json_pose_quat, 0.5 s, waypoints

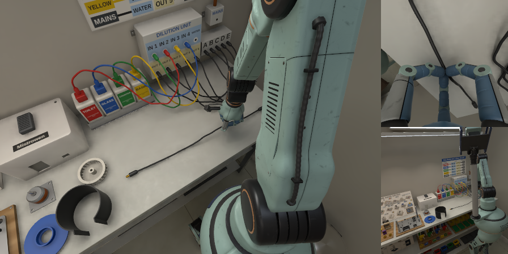R 300 -175 48, -1 0 -100, 50 -87 0, 2, tips 0 -8 133, 9 6 134, -8 3 133. Base. Head -32 58. Camera 29 174 695, 45 -28 -85, -53 -85 0
{"arm": {"position": [0.300, -0.175, 0.048], "rotation": [0.000, -0.966, -0.257, 0.004], "gripper": 0.002, "thumb": [0.000, -0.008, 0.133], "index": [0.009, 0.006, 0.134], "middle": [-0.008, 0.003, 0.133]}, "base": [0.000, 0.000, 0.000], "head": [-0.557, 1.011]}

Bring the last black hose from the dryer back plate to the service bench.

{"arm": {"position": [0.300, -0.168, 0.024], "rotation": [0.000, -0.966, -0.258, 0.002], "gripper": 0.000, "thumb": [0.000, -0.004, 0.130], "index": [0.002, 0.001, 0.128], "middle": [-0.001, 0.001, 0.128]}}
